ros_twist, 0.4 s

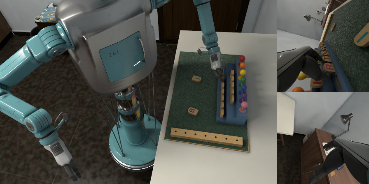R 367 -406 237, 0 0 -100, 100 0 0, 96, tips 15 -12 123, 21 106 124, 4 106 125. L 286 476 70, 48 22 -85, -69 69 -22, 23, tips 15 -21 125, 15 -72 126, 6 -44 63. Camera 861 -284 1086, -58 25 -77, 52 84 -12

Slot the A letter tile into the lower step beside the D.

right_twist: {linear: {x: 0.000, y: 0.000, z: 0.000}, angular: {x: 0.00, y: 0.00, z: 0.00}}
right_gripper: {position: 0.096}
right_thumb: {thumb_x: 0.000, thumb_y: 0.000, thumb_z: 0.000}
right_index: {index_x: 0.000, index_y: 0.000, index_z: 0.000}
right_middle: {middle_x: 0.000, middle_y: 0.000, middle_z: 0.000}
left_twist: {linear: {x: -0.024, y: -0.025, z: 0.037}, angular: {x: 0.12, y: 0.25, z: 0.19}}
left_gripper: {position: 0.024}
left_thumb: {thumb_x: 0.000, thumb_y: 0.000, thumb_z: 0.000}
left_index: {index_x: 0.000, index_y: -0.002, index_z: 0.000}
left_middle: {middle_x: 0.000, middle_y: 0.004, middle_z: 0.021}
